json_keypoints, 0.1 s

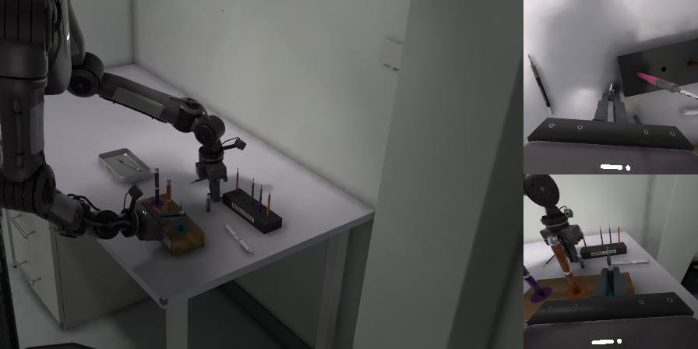R 374 30 75, 92 33 -21, 34 -94 0, 9. L 493 229 13, 10 1 -100, 15 -99 1, 9. Base. Camera 204 -1386 998, 22 85 -48, 97 -22 6
{"right": {"points": [263.9, -9.9, 99.8, 369.3, 43.9, 74.9, 379.3, 16.2, 74.8]}, "left": {"points": [481.5, 227.6, 132.5, 495.2, 214.4, 13.2, 490.9, 242.8, 13.0]}, "base": [0.0, 0.0, 0.000]}

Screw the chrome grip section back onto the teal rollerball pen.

{"right": {"points": [264.0, -9.7, 99.7, 370.8, 39.9, 74.8, 377.7, 21.0, 74.7]}, "left": {"points": [482.3, 228.0, 135.6, 495.5, 219.1, 16.2, 492.5, 238.9, 16.1]}, "base": [-0.1, -0.2, 0.000]}
